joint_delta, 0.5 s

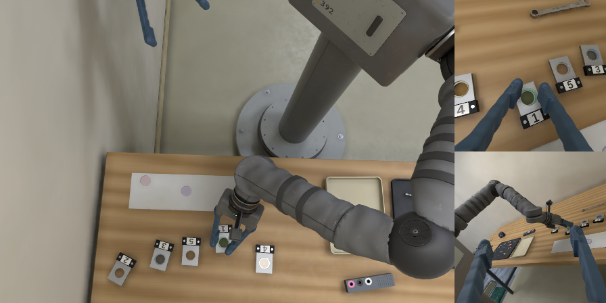R joints 1 26 36 129 -98 110 -51, 361 -245 302, 28 96 -7, 87 -29 -39, 124. L joints 100 22 -131 107 -156 81 101, 601 151 37, 59 21 -78, 34 -94 0, 26. Camera 599 152 1013, -17 -16 -97, -73 69 1

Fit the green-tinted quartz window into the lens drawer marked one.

L490499498494492498504498
